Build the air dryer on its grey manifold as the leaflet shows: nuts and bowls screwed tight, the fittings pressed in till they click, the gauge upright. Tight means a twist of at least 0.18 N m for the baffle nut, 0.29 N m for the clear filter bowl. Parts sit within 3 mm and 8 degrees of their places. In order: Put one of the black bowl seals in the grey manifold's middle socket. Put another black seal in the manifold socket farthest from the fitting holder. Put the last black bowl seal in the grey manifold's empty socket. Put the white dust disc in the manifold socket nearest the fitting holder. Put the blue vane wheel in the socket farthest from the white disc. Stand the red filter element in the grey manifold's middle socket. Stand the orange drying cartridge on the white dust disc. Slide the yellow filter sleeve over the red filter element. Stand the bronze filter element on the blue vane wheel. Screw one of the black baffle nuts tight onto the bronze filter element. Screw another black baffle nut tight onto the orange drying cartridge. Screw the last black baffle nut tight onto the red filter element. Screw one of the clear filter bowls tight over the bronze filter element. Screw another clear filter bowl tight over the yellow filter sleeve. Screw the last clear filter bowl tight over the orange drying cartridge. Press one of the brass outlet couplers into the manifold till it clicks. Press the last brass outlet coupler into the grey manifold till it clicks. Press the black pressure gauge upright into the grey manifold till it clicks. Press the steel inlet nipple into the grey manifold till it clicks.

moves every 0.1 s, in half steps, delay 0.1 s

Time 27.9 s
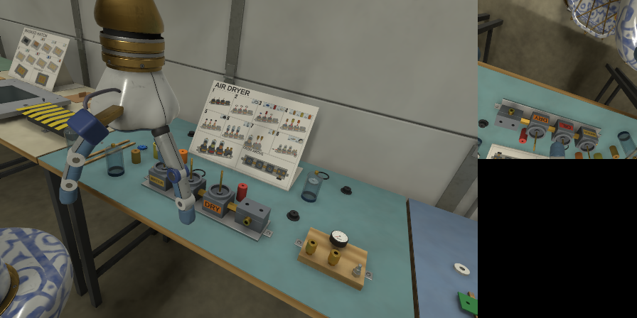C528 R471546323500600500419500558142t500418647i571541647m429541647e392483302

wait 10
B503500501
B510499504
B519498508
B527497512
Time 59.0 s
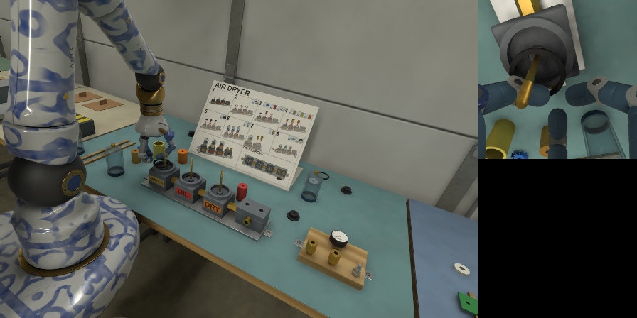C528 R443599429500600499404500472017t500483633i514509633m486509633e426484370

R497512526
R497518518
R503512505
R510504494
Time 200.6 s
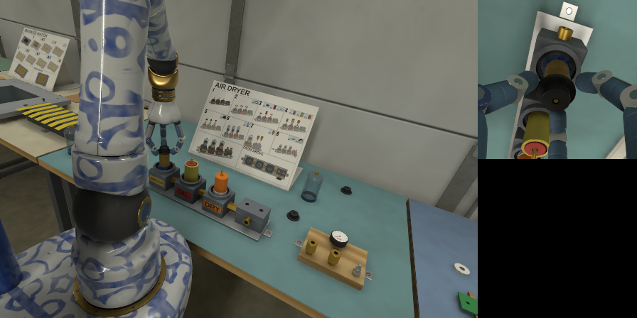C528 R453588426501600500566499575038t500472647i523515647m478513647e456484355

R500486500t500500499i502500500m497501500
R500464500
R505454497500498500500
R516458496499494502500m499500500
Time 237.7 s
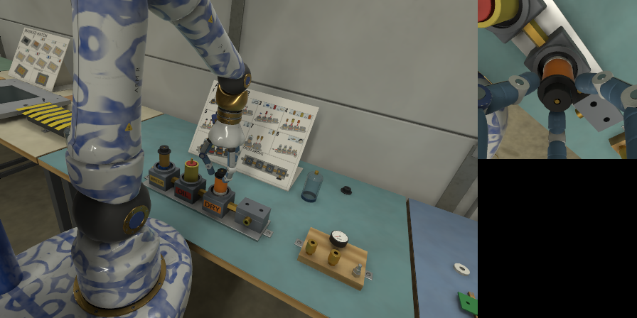C528 R497588402499600500599501488039t500473647i523515647m475513647e460482343

Ri499497500m503500500
hold
Rm504502500
hold
Rm503501499
R500500500500494500500
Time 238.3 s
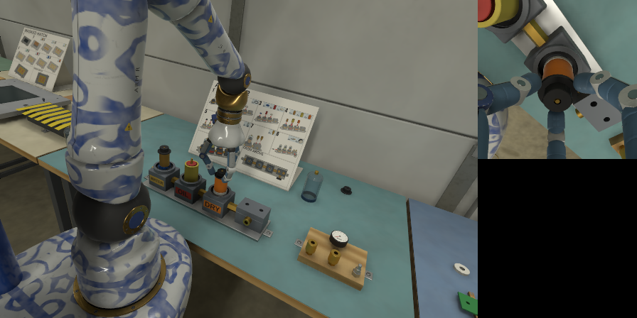C528 R497588402499600500599501488036t500474647i522513647m477512647e460482343

R500498500500466500500m503500499
R500496500500434500500
R500496500500420500500
R500496500500420500500m500499500
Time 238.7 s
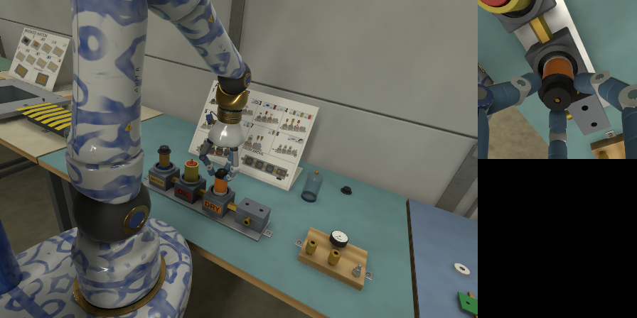C528 R497587402499600500599501515035t500474647i522513647m479513646e460482343

R500496500500420500500
R500498500500418500500
R500500500502418501500
R500502500502424501500
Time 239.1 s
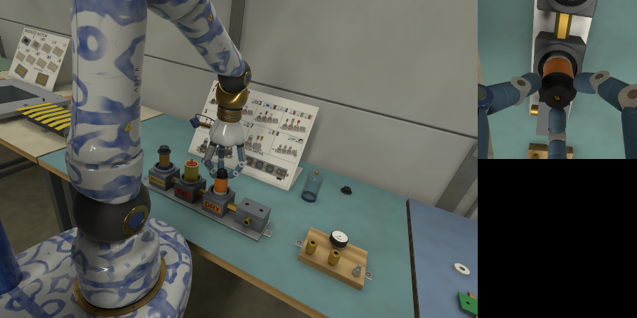C528 R497587402499600500572501570034t500474647i522513647m479512646e460482343

R500502500500454500500
hold
hold
hold
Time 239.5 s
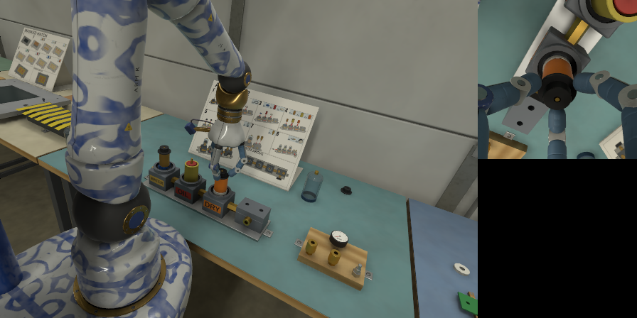C528 R497587402499600500542501591034t500474647i522513647m479512646e460482343

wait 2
Rt500505500i495497500m504498500
hold
Rt500505500
Rt500506498i493496497m506496498
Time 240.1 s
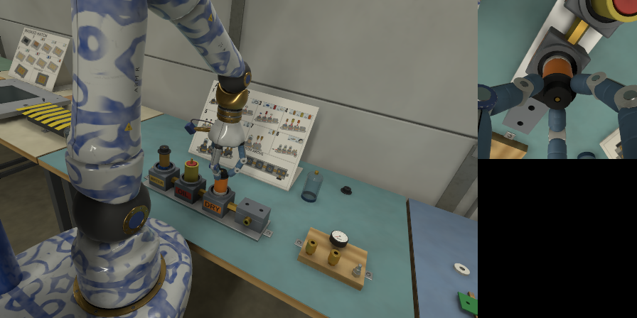C528 R497587402499600500542501591029t500477647i519511647m480511647e460482343

R500502500500524500500t500506497i493496496m507496496
R500504500500568500500t500507497i492495496m508495496
R500506500500574500500t500506498i491496497m508496497
R501504498500538500500t500506498i489497496m508493496
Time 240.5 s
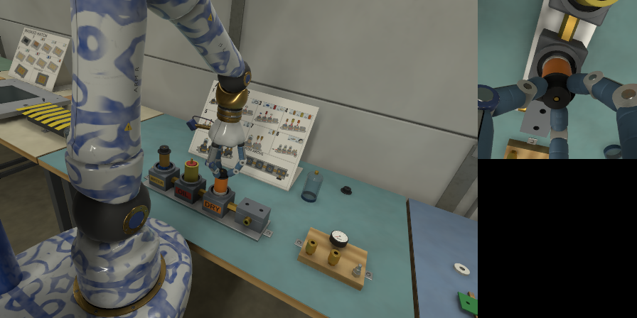C528 R497587402499600500568500574024t500481645i519507646m483513646e460482343

Rt500506498i488497496m509491496
Rt500507497i486497495m509490495
Rt500508497i485497494m510489494
Rt500507497i487497495m509491495
Rt500501499i493500498m503494498
Rt500495501i500504500m497498500
Rt500493501i503505500m495499500
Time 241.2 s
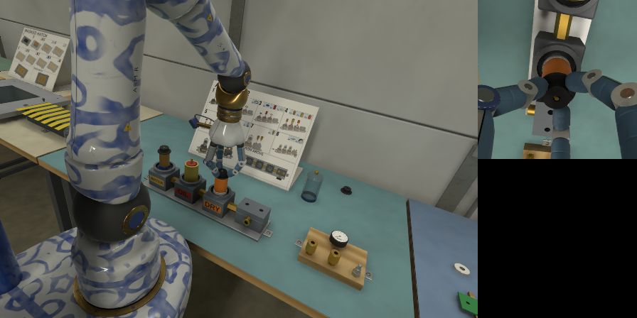C528 R497587402500600501574500567024t500481645i520506646m484514646e460482342

Rt500493502i503506501m494499501
R500504500t500495501i503507501m493499501
Rt500499500i502507501
Ri501504501m496499501
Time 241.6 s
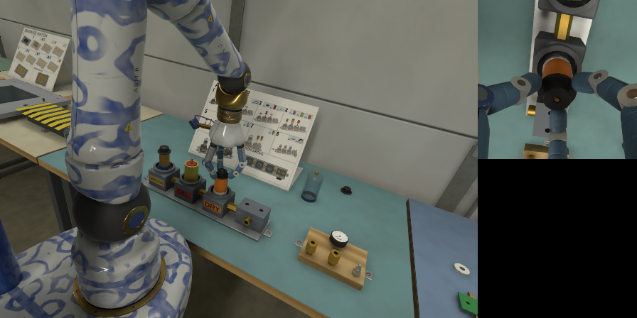C528 R497587402499600500575500567035t500474647i522512646m478513646e460482343

Ri499500500
Ri499498500m501500500
hold
R500494500m503500500
R500482500m502500500
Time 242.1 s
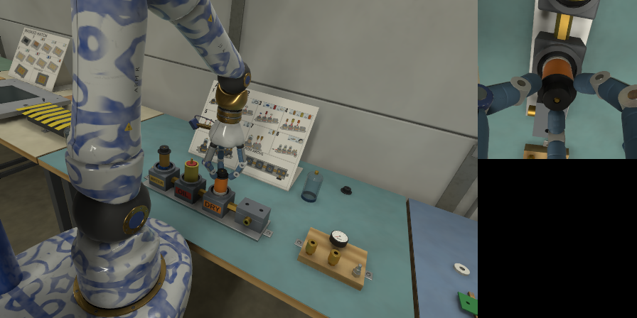C528 R497587402499600500575500567035t500475647i522513647m477513647e460482343

R500472500
R499470498
R500478500
hold
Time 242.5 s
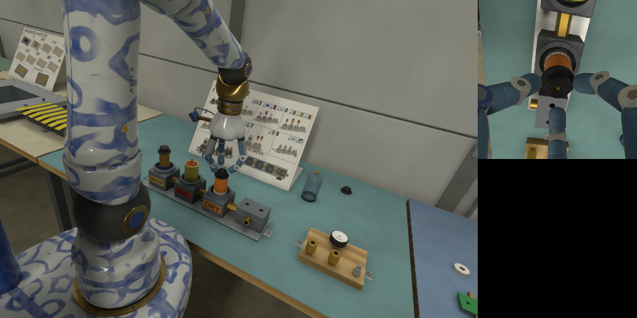C528 R497582401500600501575500567034t500475647i522513647m478513647e458482340

hold
hold
hold
R510486501501496498500t500495500i505502500m495503500
R524472505501490496500t500489500i510505500m491506500
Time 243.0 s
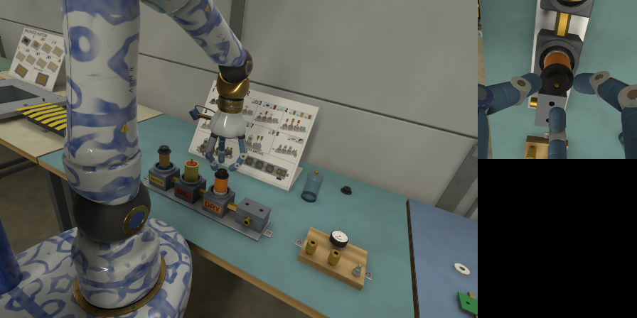C528 R497581402499600500575500567034t500475647i522513647m478513647e458482340

R539474511504482493500t500484500i514508500m486508500
R548484514505474491500t500483500i515509500m485509500
R558488516505470489500
R564492518506468487500
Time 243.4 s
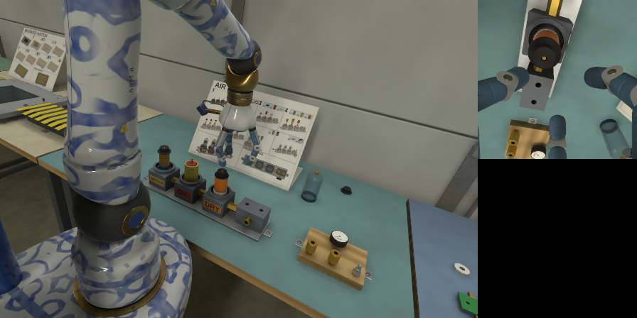C528 R505576404504600503565495576063t500460647i534520647m466520647e459482341

R569496519506466485500
R573498521504468485500
R577498522504468485500
R581500523504468485500
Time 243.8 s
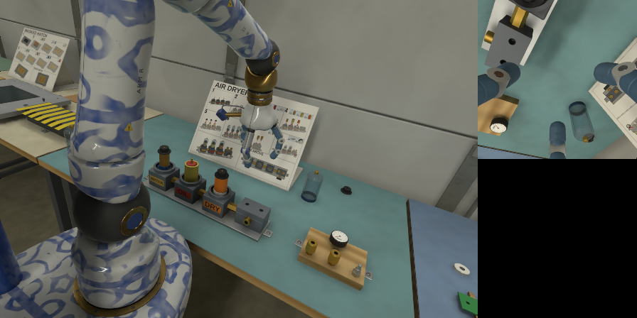C528 R520575409512599509543487589076t500454647i540523647m460523647e463483346

R581500521503468482500e535508522
R581500523501468482500
R583500523501468482500
R582502525501468482500
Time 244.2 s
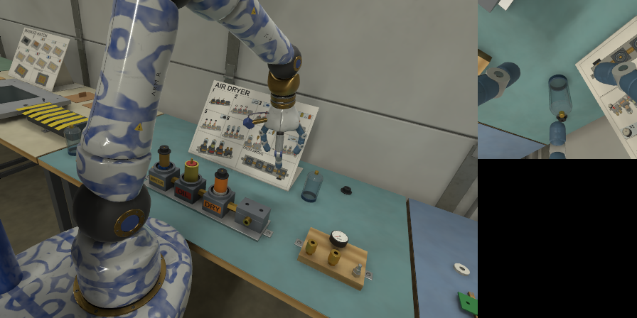C528 R538575414520597514518482597077t500454647i540523647m460523647e471485351

R581502523501468482500
R579504522502468480500
R578506524500470479500
R578506524498470479500
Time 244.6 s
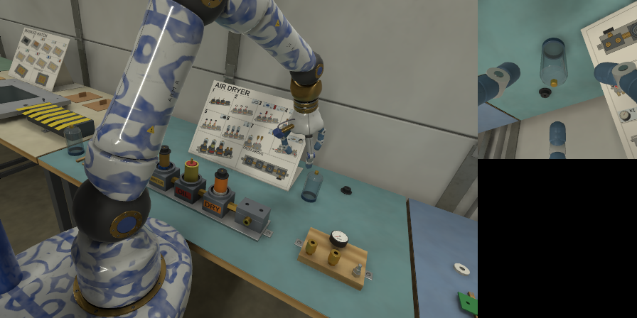C528 R556575419529594521490481598077t500454647i540523647m460523647e480489357

R578508524498470479500
R576512524498470479500
R577514522496470478500
R575516521496472478500
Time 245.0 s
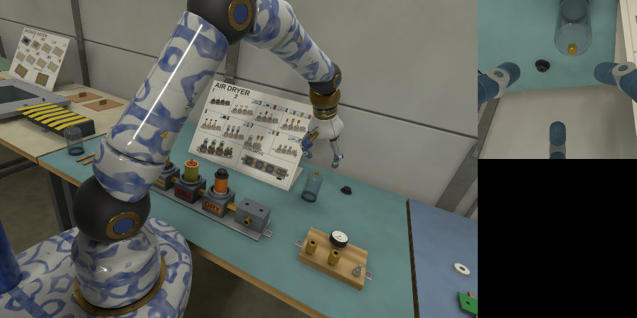C528 R574577425537589526465487593077t500454647i540523647m460523647e491494361

R573518522496472478500
R570522524496472478500
R570528524494474477500
R570534526494474477500
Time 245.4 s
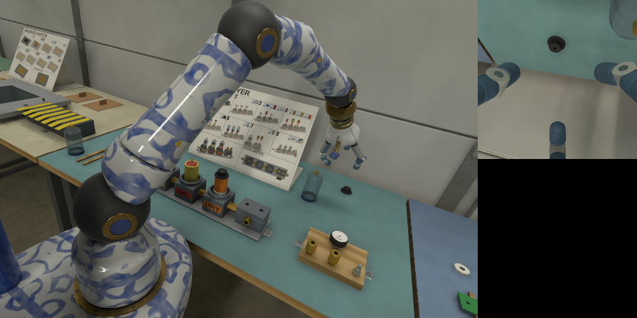C528 R591581430544584531444499583077t500454647i540523647m460523647e502502364

R570542530495480480500
R567548529497488487500
R549544524500494494500
R531536517
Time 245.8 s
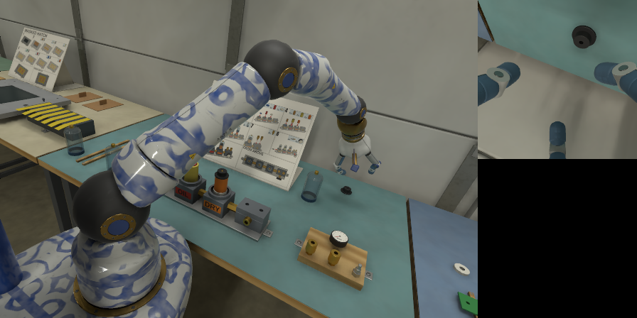C528 R606590437550580534433510573077t500454647i540523647m460523647e513515369

R514518510
R503506505
hold
hold
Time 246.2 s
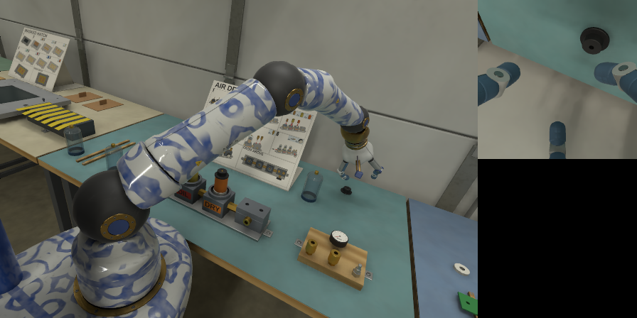C528 R610595439550579535432511573077t500454647i540523647m460523647e516521371

R518508511
R535522524
R535538524
R524544517
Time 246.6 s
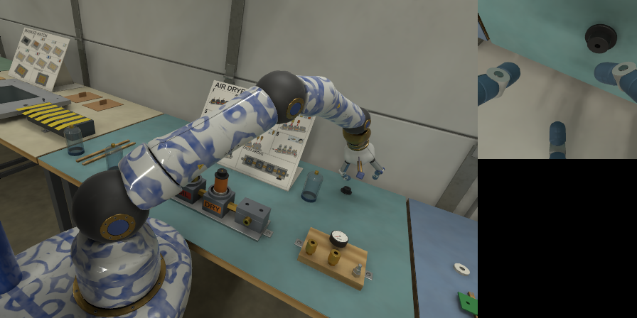C528 R614598442550579535432511573077t500454647i540523647m460523647e519527373

R514544510
R505538505
R500522500
hold
